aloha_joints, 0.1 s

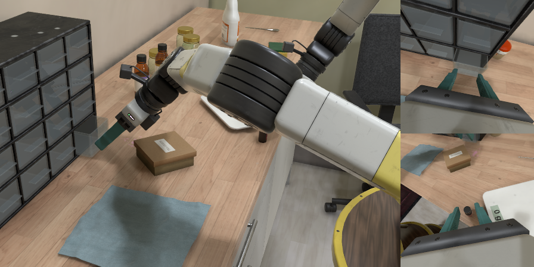R joints 14 14 -25 131 64 42 46, 498 -273 58, 47 42 -77, 66 -75 0, 42. L joints 7 62 52 82 -103 54 -99, 824 -66 46, 67 1 -74, 1 -100 0, 55. Camera 322 807 602, 27 -84 -48, -94 -33 4
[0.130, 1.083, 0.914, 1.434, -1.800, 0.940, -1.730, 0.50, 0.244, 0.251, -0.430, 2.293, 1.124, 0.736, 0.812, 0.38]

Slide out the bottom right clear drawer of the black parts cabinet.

[0.132, 1.073, 0.913, 1.457, -1.804, 0.943, -1.713, 0.87, 0.243, 0.251, -0.430, 2.293, 1.124, 0.736, 0.811, 0.38]
